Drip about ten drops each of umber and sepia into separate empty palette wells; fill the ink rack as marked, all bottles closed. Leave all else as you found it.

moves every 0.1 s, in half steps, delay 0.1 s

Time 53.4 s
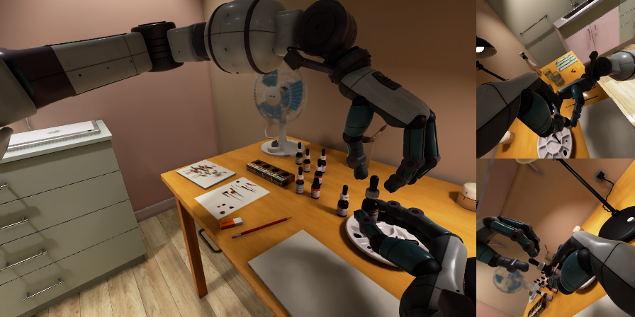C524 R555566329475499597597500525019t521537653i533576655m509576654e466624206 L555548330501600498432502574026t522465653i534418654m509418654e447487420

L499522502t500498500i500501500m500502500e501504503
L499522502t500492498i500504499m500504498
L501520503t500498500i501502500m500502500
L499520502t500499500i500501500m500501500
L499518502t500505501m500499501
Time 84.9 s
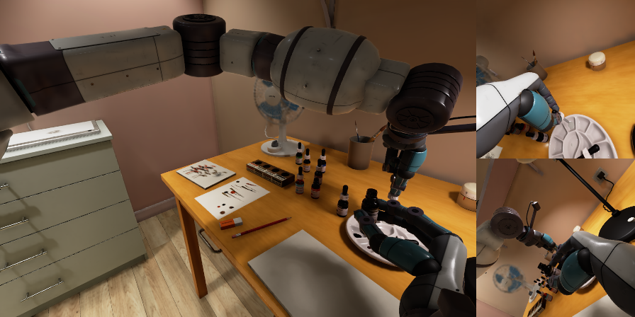C524 R555566329475499597597500525019t522537653i534576654m510576655e466624206 L589575363500600500457500410000t521454652i524428654m509445579e480490394

hold
hold
hold
hold
hold
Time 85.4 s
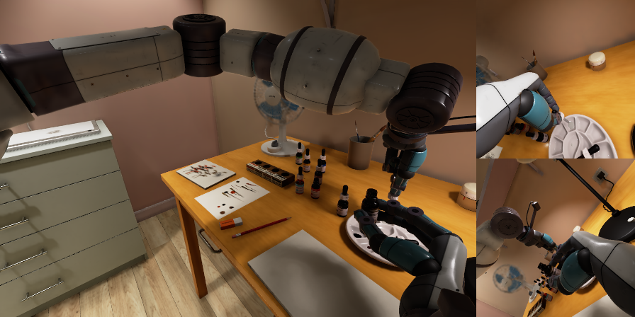C524 R555566329475499597597500525019t522537653i534576654m510576655e466624206 L589575363500600500457500410000t521454652i524428654m509445579e480490394

L500490500
L498478499t501492498i501507498
L496460495
L490444490500496500500i501506498e495466497
L476430478500488500500t501493498i501507498e494456494
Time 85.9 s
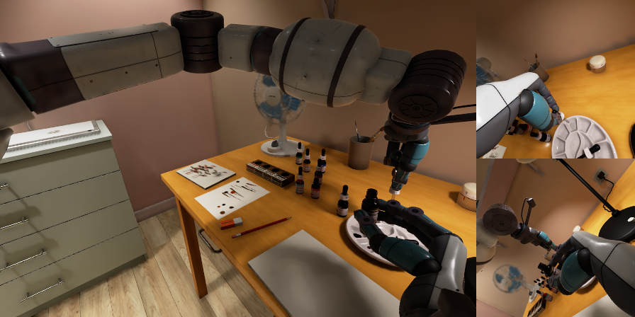C524 R555566329475499597597500525019t522537653i534576654m510576655e466624206 L589569362500600500458500409000t521454653i524428655m509445579e479488394

L460422465500480500500e493450492
L444420452499472502500e495452488
L432418441501466503500e500448479
L425422432500462504500e505452473
L424422430500462504500e504444468
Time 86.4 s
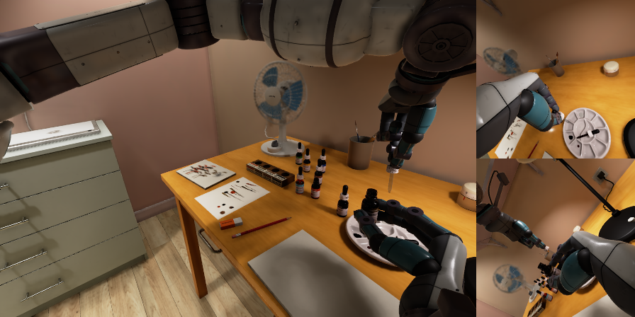C524 R555566329475499597597500525019t522537653i534576654m510576655e466624206 L575548351501600500480500402000t521454653i524428655m509445579e477475392

L425426432501462503500e500426459
L428434436501464503500e498428458
L440450447500470504500e499438461
L455474457500476504500e499450463
L475494475500484504500e501468473
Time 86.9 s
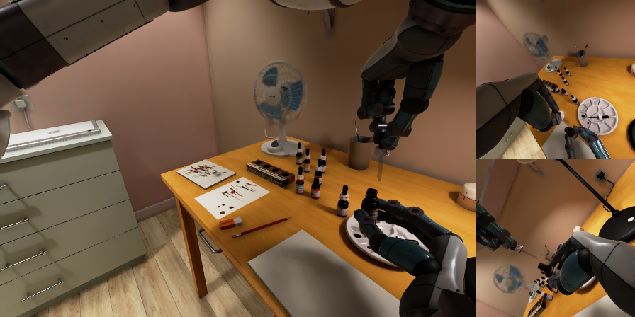C524 R555566329475499597597500525019t522537653i534576654m510576655e466624206 L557532335501600500511500401000t521454653i524428655m509445579e476458383

L488508489
L496508495499498502500
L498504499
L500500500499500502500
hold
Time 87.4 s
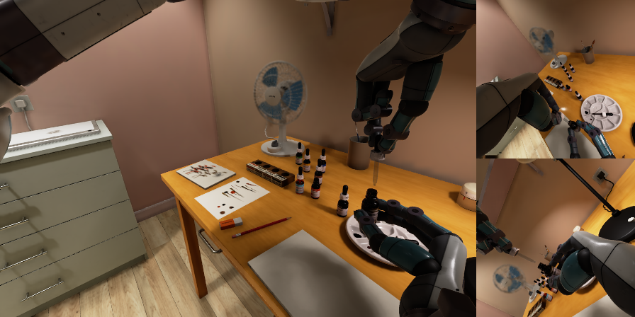C524 R555566329475499597597500525019t522537653i534576654m510576655e466624206 L555532332500600500516500401000t521454653i524428655m509445579e476454380

hold
L500504500
L499508502
L499514502
L499518502500498500500
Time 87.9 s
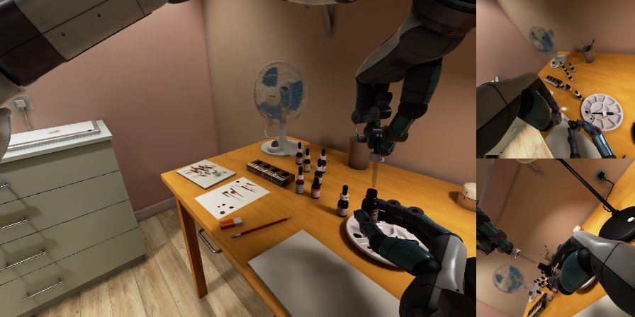C524 R555566329475499597597500525019t522537653i534576654m510576655e466624206 L555533332499600500516500401000t521454653i524428655m509445579e477455380

L500524500500494500500
L501528498500490500500
L502536496500478500500e517518489
L502542496500470500500e520506475
L502540496500470500500e517498473
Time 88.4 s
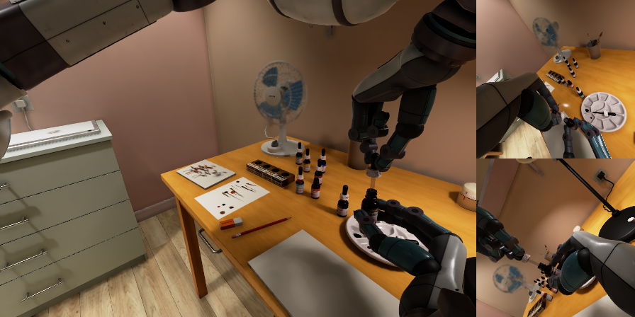C524 R555566329475499597597500525019t522537653i534576654m510576655e466624206 L555541332500600500528500404000t521454653i524428655m509445579e480459379

L502528496500476500500e514500478
L500516500e508502489
L499506502500496500500
hold
hold
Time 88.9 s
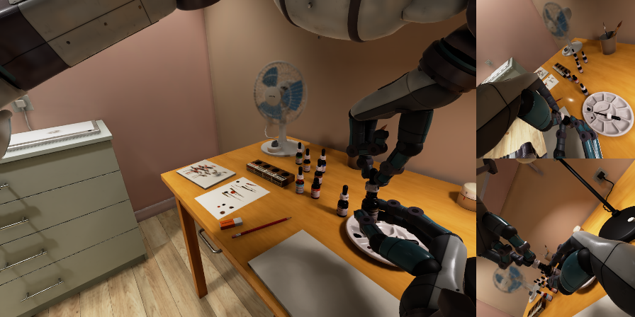C524 R555566329475499597597500525019t522537653i534576654m510576655e466624206 L555547332500600500542500409000t521454653i524428655m509445579e482459375

L501502498500506500500t502494498i501506498
L501506498500514500500
L501510498500522500500
L500512500500532500500
L500512500500548500500
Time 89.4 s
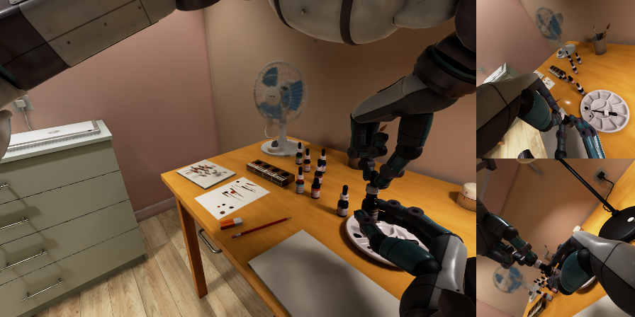C524 R555566329475499597597500525019t522537653i534576654m510576655e466624206 L555548332499600500530500405000t521454653i524428655m509445579e482459375

L500510500499562497500e472486530
L499506502499576497500e460480540
L497504501498586499500e454506564
L497504501498590499500e448530583
L498504504499592497500
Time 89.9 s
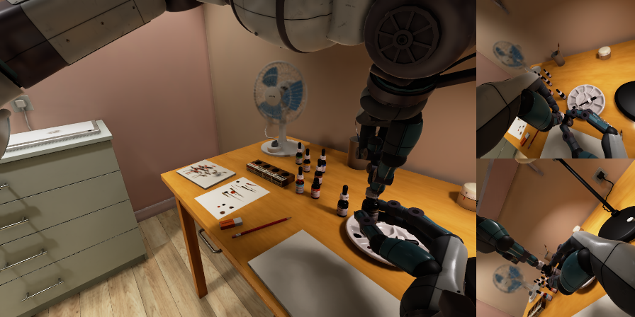C524 R555566329475499597597500525019t521537653i534576654m510576654e466624206 L555550331499600500465500406000t523454653i524428654m509445579e474458385

L497502501497594496500t499494499e430522583
L496502500496596498500e425522580
L495502502496596498500
L496504503496594498500e428536570
L498504504496586498500
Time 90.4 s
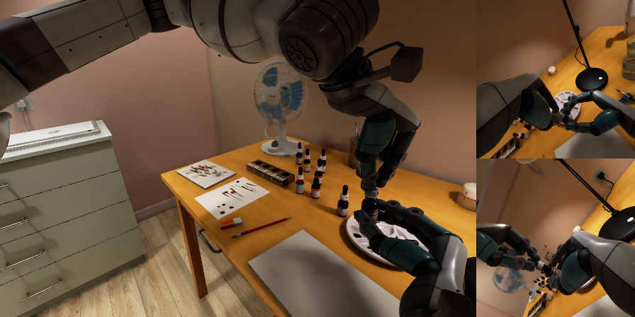C524 R555566329475499597597500525019t521537653i534575654m510576654e466624205 L554550331499600501405500467000t523454653i524428655m509445579e457464406

L500502504496578498500e451532544
L501502503496572500500
L499502502496568500500
L501504503496562500500e482540524
L503504504497560501500
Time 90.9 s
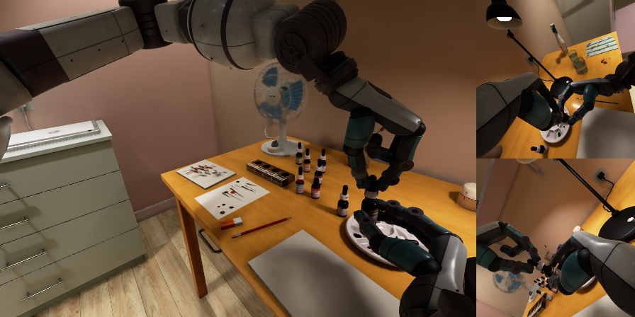C524 R555566329475499597597500525019t521537653i534575654m510576655e466624206 L554550332500600501407500536000t523454653i524428655m509445579e446472417

L502502501497560501500
L501502503497562501500e512568511
L501504503497564501500
L502504501497568501500e532568495
L504504502499574502500t498494498
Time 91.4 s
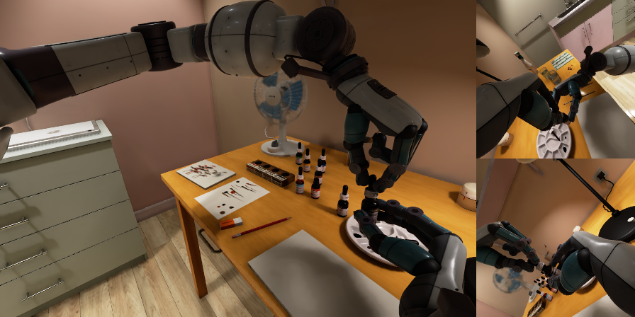C524 R555566329475500597597500525019t521537653i534575654m510576655e466624206 L554551332501600501441500581000t523454653i524428655m509445579e447487420

L504504502499582502500
L503506499499590502500e570552458
L504504500499594502500
L505502498501596503500e586520433
L504502497503596504500e586504426
